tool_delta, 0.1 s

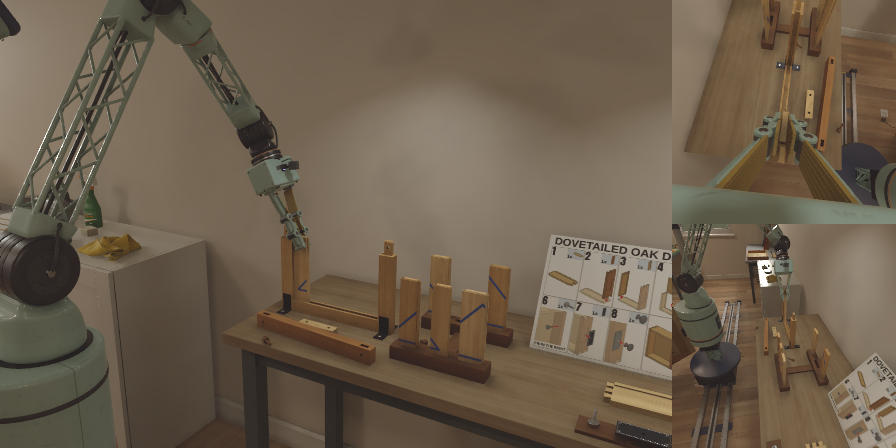R -99 458 1537, 39 89 -24, -52 0 -86, 11. Base. Camera 673, 0 26 97, 100 0 0

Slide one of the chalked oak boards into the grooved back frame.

R498500503500499500489 B500500500
